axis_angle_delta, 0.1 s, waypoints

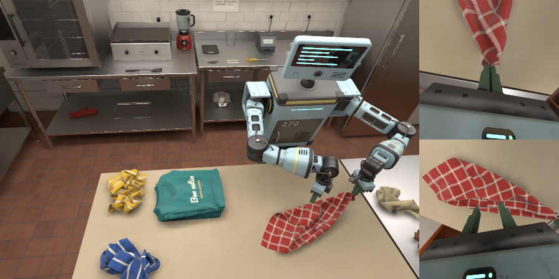R 511 -51 1015, 1 0 -100, -72 69 -1, 41. L 452 218 938, 1 0 -100, -100 1 -1, 2. Base. Camera 1165 -648 2004, -74 10 -67, 11 99 3

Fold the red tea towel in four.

right position: 1.9 1.4 -1.8; rotation: -0.01 0.00 1.00 17.0
left position: 0.0 0.0 0.0; rotation: -0.44 0.88 0.15 0.1; gripper: 0.0
base: 0.0 0.0 0.0
